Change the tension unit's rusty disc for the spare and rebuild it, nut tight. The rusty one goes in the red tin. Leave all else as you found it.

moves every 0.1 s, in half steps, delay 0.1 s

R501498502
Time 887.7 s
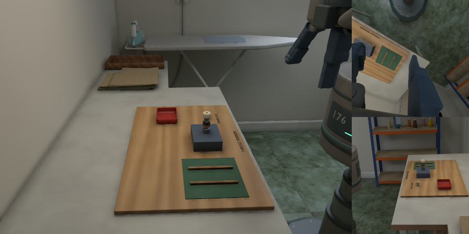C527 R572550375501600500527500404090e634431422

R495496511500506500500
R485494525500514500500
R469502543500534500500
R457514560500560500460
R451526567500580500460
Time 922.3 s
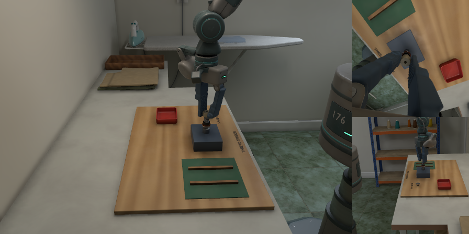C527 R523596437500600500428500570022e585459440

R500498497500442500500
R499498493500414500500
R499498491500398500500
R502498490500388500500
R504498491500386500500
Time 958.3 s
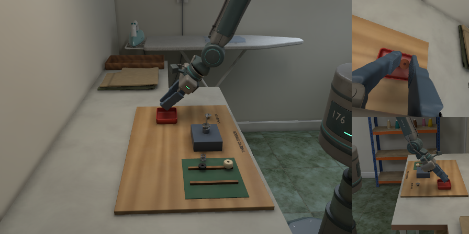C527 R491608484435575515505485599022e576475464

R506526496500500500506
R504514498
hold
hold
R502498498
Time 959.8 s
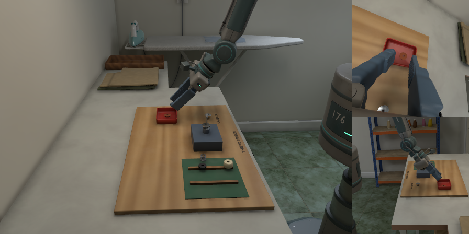C527 R505604482437576515504483599036e582466464

R601502489504496496500
R593514491502498496500
R581522491502500496500
R557526494
R534524494
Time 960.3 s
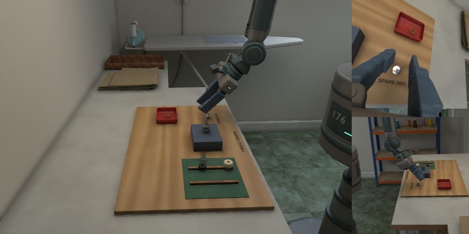C527 R527608480439577516502481598036e584464465

R514514497
R506504498
hold
hold
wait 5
R502506496
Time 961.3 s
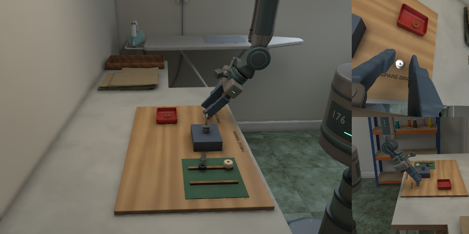C527 R529610480439578516502481598036e583466465

R502516494500498500500
R501520492
R503516492
R502508494
hold
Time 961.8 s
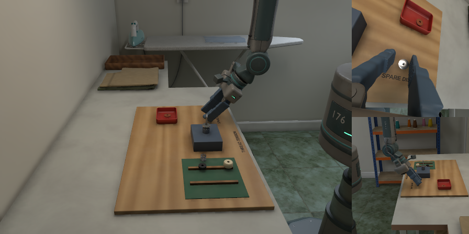C527 R528614479439578516501481598036e580470465

hold
R504498498500500500484
hold
hold
hold
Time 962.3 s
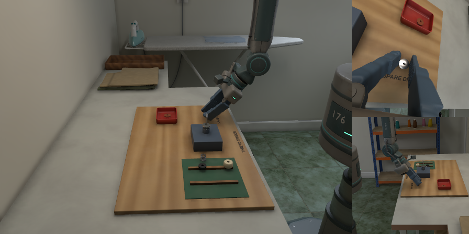C527 R529614478439578516501481598024e580470465

hold
R502496500500500500496
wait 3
R502482498
R502464496
R501450482500496500500
R499444462500492500500
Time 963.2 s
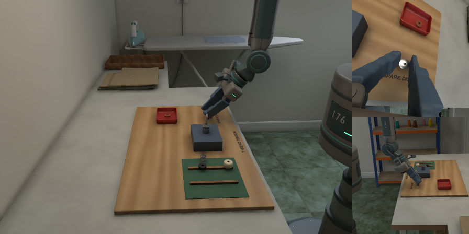C527 R529610478439578515501481598023e584464463

R496440435500486500500
R495438413500482500500
R495442398500478500500
R496448394500478500500
R493458396500478502500
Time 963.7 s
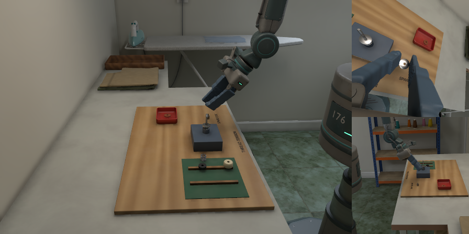C527 R527596461438578508488481597023e591454453

R494470403498478501500
R498490429498484499500
R498504455498490499500
R499506478
R500502494
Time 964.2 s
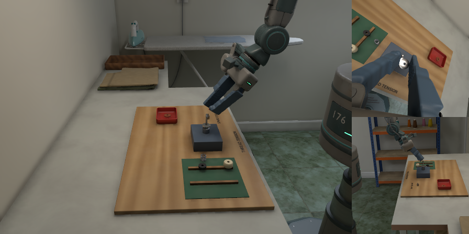C527 R526592439437578498473481594023e594450442

hold
hold
hold
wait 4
R496496499
R491498496502498501500
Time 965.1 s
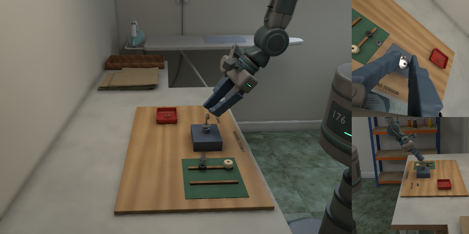C527 R525592439437578497473481594023e594450442

R486498492
R486498492
R488498493
R493500495
R497502497
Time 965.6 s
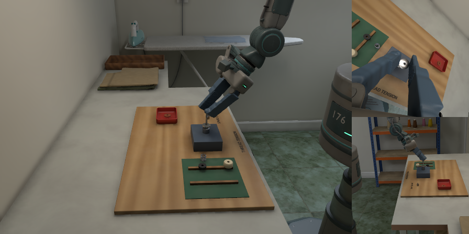C527 R521592438437578497472481594023e593452441

R501502498
R502506501
R502510501
R503522499
R503530499
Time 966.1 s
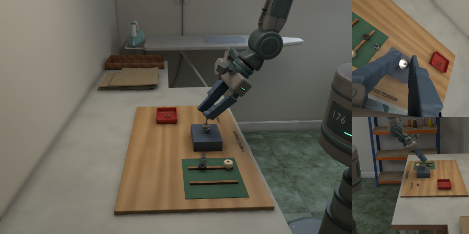C527 R521594438437578497472481594023e591453441

R501534498
R502530501500498500510
R503518499500498500507
hold
hold
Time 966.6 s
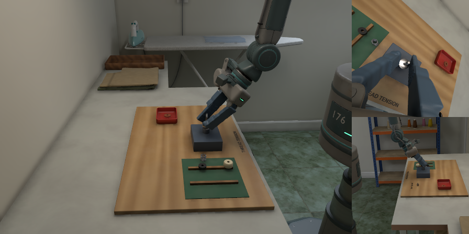C527 R521602438437578497471481594028e586459440

hold
hold
hold
hold
R502484501
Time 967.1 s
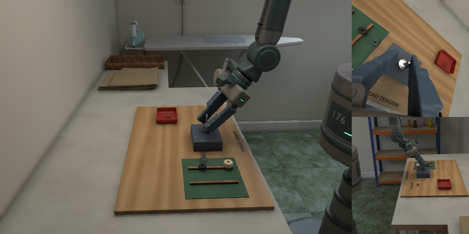C527 R521602438437578497471481594030e585459440

R501470503499502502500
R501454503
R503444499500500500500
R498434488500498500500
R496436473500494500500
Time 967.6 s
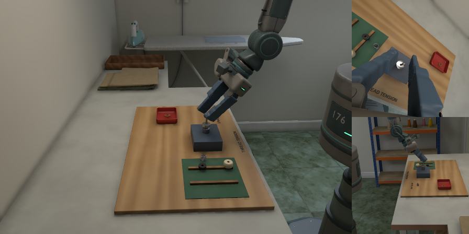C527 R521592438437578497472481594030e591453441

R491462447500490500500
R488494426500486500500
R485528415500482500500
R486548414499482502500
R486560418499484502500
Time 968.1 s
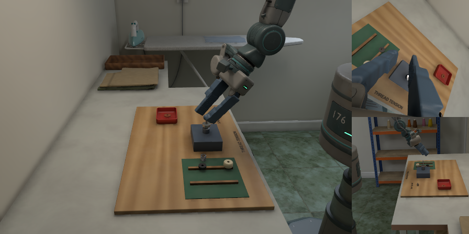C527 R517591419438578489460481590030e593453432

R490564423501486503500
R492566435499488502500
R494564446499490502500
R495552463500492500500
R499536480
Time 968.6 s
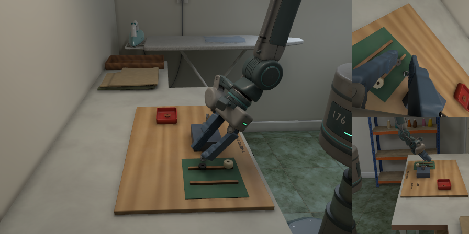C527 R514608403439577483451480585030e582467421

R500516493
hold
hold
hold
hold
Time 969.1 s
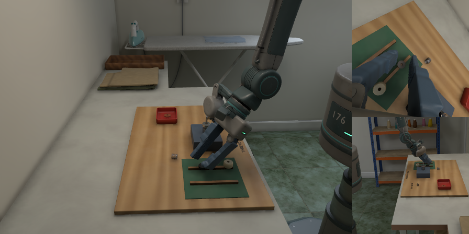C527 R514611402439577483451480585030e581470421

R502498501
hold
hold
hold
R502498501
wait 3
R503506500499498502496
R504514498
R505518496
R505514496
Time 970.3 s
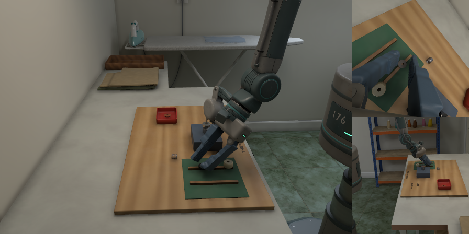C527 R514614402439577482450480584026e579472420

R504508498
hold
hold
R503496500500500500490
hold
R502498501
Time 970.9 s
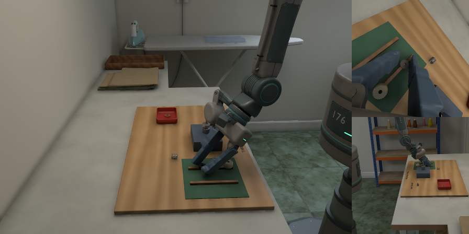C527 R514615401439577482450480584026e579473420

hold
hold
R502498501500500500497
hold
hold
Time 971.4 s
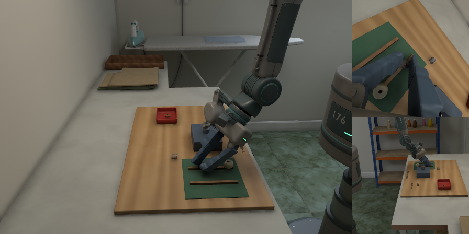C527 R514615401439577482450480584018e579473420

R503486500
R503474502
R506458512500502500500
R507448527500504500500
R513438547500508500500
R518434564500510500500
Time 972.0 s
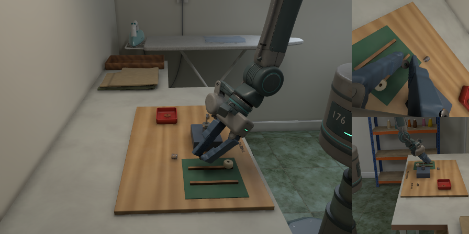C527 R515607404438577483451480585018e583467422

R522434575500512500500
R523436582500514500500
R525444586500516500500
R525454589500518500500
R523472583501518498500
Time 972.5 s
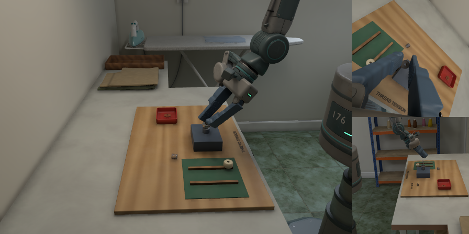C527 R522590426437577490463481591018e595450437

R521492571503516499500
R512512545502510501500
R508522523
R504516506
hold
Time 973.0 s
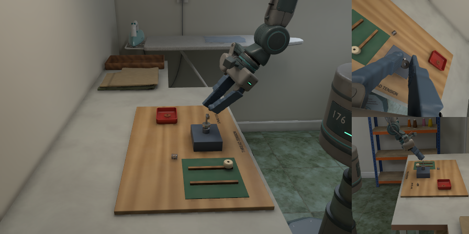C527 R525591439436577497471480594018e594450442

hold
hold
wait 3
R501498498
hold
R503498499
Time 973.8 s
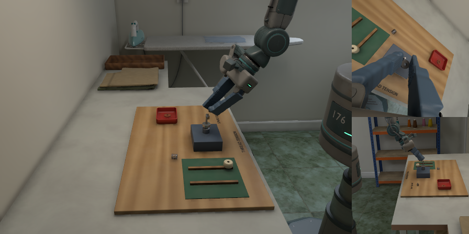C527 R525591439436577497471480594018e594450441

hold
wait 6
R497498497
R492498494
R488498493
R488498493
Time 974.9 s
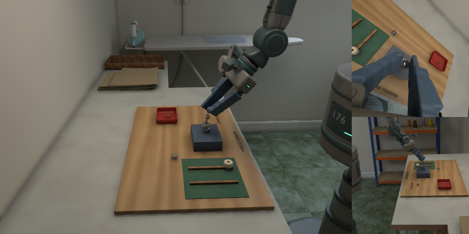C527 R523592438436577497471480594018e593451441

R490498494
R493498495
R497500497500498500500
R501502498
R502506501
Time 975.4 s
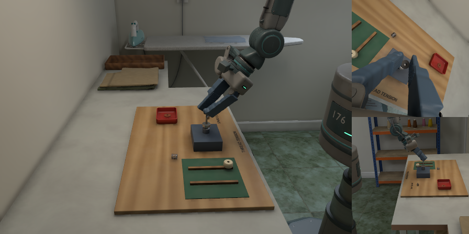C527 R521592437436577496470480593018e593452440

R502508501
R503518499
R503526499
R503530499
R503526499500500500510
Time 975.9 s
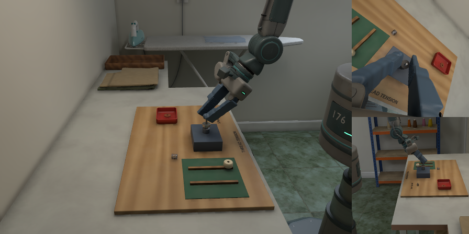C527 R521597437436577496470480593018e589455440

R503514499500500500508
R503504499
R503500499
hold
hold
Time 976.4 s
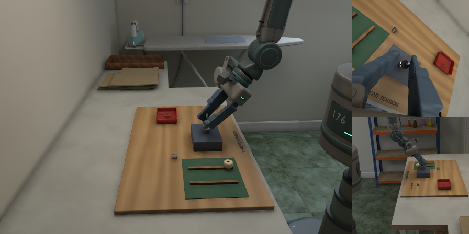C527 R521600437436577496470480593026e587458440

hold
R503496499
R502486501
R501472503
R502456501506494500500
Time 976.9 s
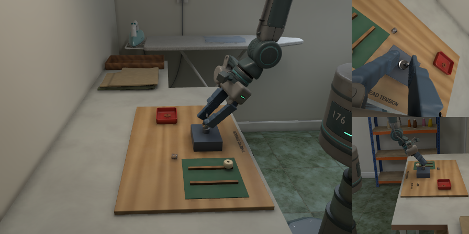C527 R521599437437577496470480593026e587457440

R501446498515482500500
R496452494534458498500
R491464491550438494500
R487476487555426494500
R485484484552426491510
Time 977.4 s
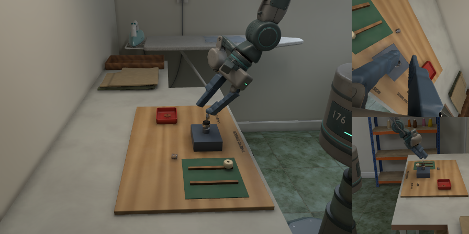C527 R519588435441581496436456562026e596449440

R488494484539444484500
R491500485523462477500
R492502488517472474500
R492502490517470473500
R491504486524448477500
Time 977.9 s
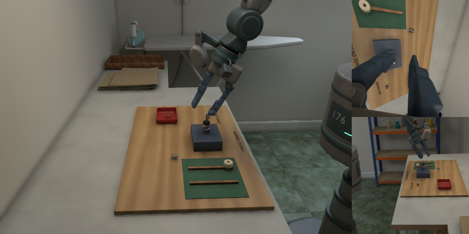C527 R516588432460591497410461521036e595450438

R491504484530426481500
R490506487532414487500
R490508488530410490500
R490508488526410492500
R491508488525410494500
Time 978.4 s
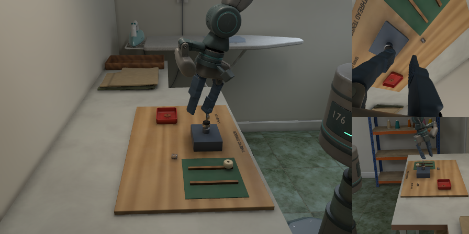C527 R513590429474596497416476452036e591453437

R491506488526410494500
R491508489526410493500
R491508489528410493500
R491508491527410492500
R493508492526410490500
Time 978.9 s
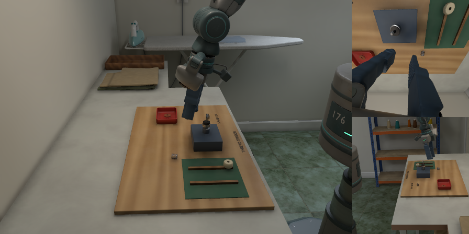C527 R510593426481598502480498402036e587458434

R493508493525410489500
R493510491523410488500
R492508492522410485500
R493510492521410483500
R491510492520410482500
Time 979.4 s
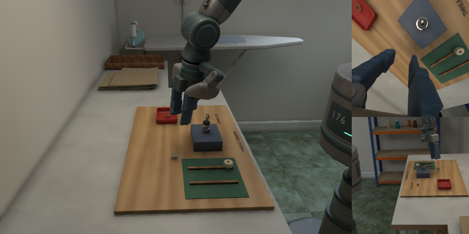C527 R507596424489599511566515426036e582466429

R491512492518410481500
R491510491517410480500
R494512492516410478500
R493512492516410478500
R493512493515410476500
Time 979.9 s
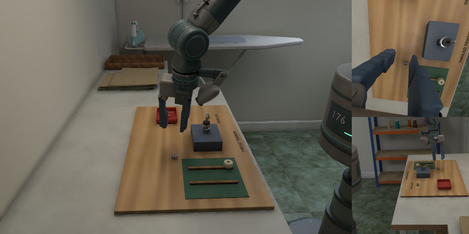C527 R504599422495598518600506493036e578472426

R490512492512410474500
R489514492511412474500
R491518490510412472500
R491518491510412469500
R491520493509412469500
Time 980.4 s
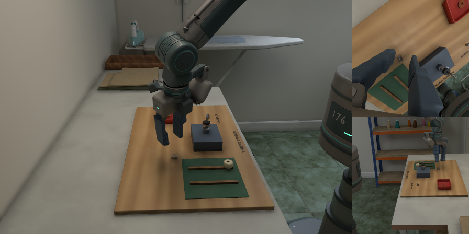C527 R501604419502596528566478572036e573483420

R490522493507416469500
R492526491507426471500
R494530492505454482500
R496528495502480493500
R498516499
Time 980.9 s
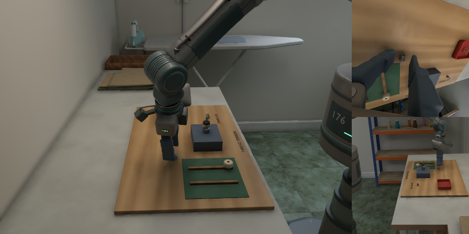C527 R499611417506594534516466593036e570493417

hold
hold
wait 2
R502496501
hold
R503496503
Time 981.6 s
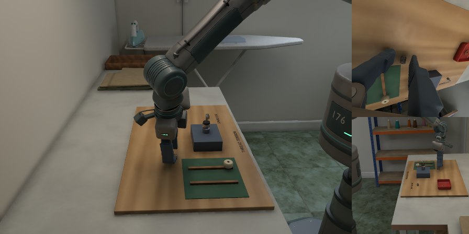C527 R498613417505594534515466593036e569495417

hold
hold
R502498500
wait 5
R500498498500492500483
R497502497500486500500
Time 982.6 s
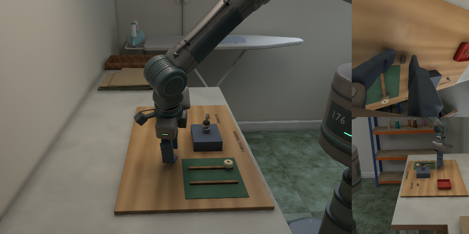C527 R499613417505594534515466593036e569495417

R500506498500486500500
R500508500500492500500
R500510502
R500514500
R502516502
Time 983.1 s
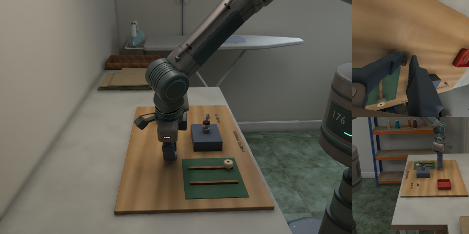C527 R498615417503594534507466594019e569496416

R504512501
R502506502
R502500500
hold
hold
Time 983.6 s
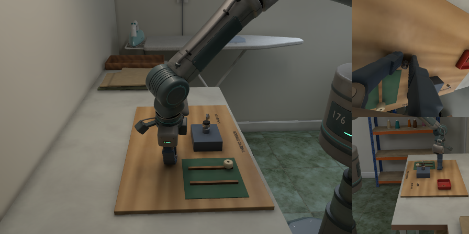C527 R498618417503594534507466594019e569498416

R502500500
R502502498500498500492
hold
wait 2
R502500500500500502496
hold
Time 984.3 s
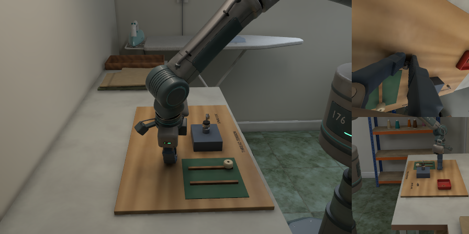C527 R498618417502594534506466594013e569498416

hold
R502492500
R502484500
R502478502
R504480501
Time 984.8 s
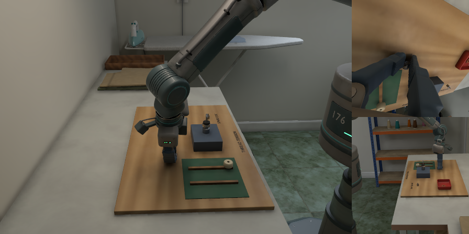C527 R498617416502594534506466594013e569497416

R504486501
hold
hold
hold
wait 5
R503488493497518507500
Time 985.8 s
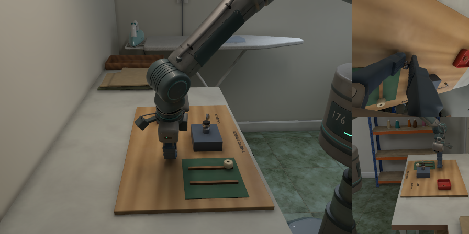C527 R498615417502594534506466594013e570495416

R506480487493536517500
R508476480487560527500
R510482475482578534500
R508488473478590535500
R511490475476592533500
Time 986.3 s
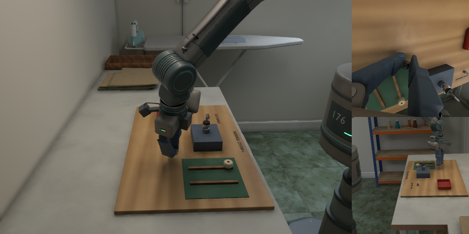C527 R499611412496597525556481581013e573486417

R509492477473594530500
R508492478472594526500
R508492479469594524500
R508492480466594521500
R506492479464594517500
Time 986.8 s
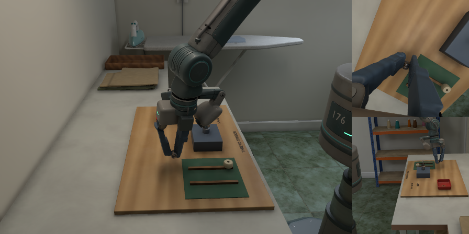C527 R501610406486598511598511518013e576479418

R507494480463594513500
R507494479461594511500
R508496479461590510500
R506494477461576520500
R503492475461564532500
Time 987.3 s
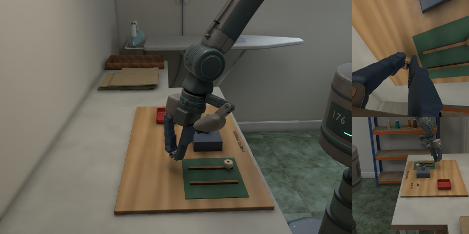C527 R502609401476597494574515434013e578474421

R504492479462554535500
R503492480461548530500
R504494479456554522500
R506494478447564511500
R507494481440572501500
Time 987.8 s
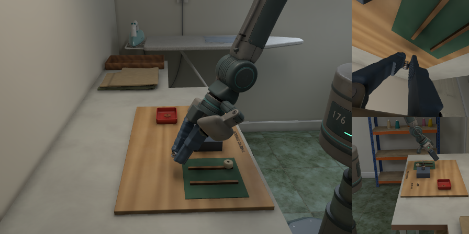C527 R503608395446583483527498404013e581470419

R506494482436572496500
R506496484434570493500
R506496483432568493500
R508496482430568491500
R506496482428566488500
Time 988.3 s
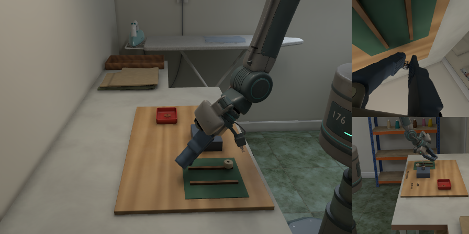C527 R504607390435573477465445424013e581472416

R508496481427564488500
R509498482426562488500
R508498481425558486500
R508498481423556485500
R510498478420556485500
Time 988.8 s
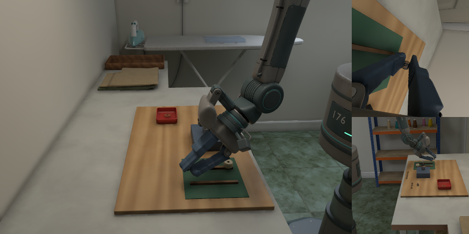C527 R505607385427562472433426510013e580476412

R510500477420554483500
R509500476421550482500
R510502473420546481500
R511508474436534485500
R511516477464516491500
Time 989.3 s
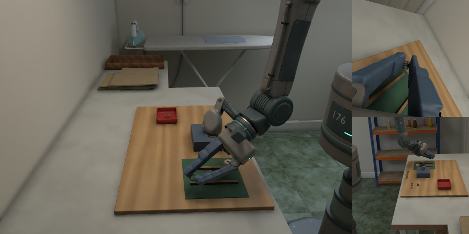C527 R507607379422553467444465575013e579481408

R509516486486504497500
R506506494494500500500
hold
hold
hold
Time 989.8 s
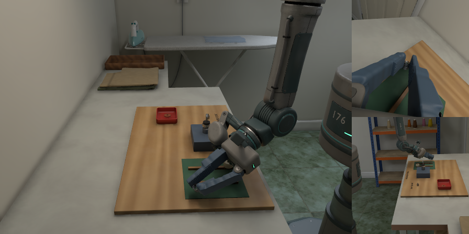C527 R509610375421549464449480584013e578485406

hold
hold
R501498501500502500500
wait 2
R502502504
R500508506
R502510507
